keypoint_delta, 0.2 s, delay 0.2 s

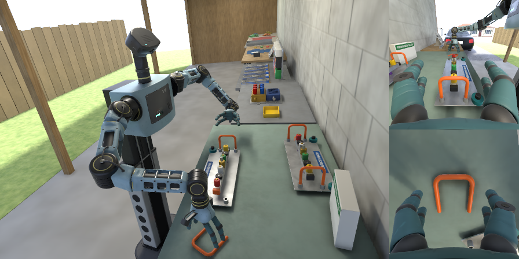R -49 706 633, 1 100 0, -73 0 69, 112, tips 18 -65 131, 19 65 131, -19 64 131, -19 -65 131. L 121 584 1295, -25 0 -97, -97 0 25, 110, tips 18 63 131, 19 -63 131, -19 -64 131, -19 63 131. Base. Camera 1607, -5 43 90, 99 12 0

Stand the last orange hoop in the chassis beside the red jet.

R500500499t500501500i500499500m500500500r500500500 L502495503495499502503499499t500499500i500500500m500500500r500499500 B500500500
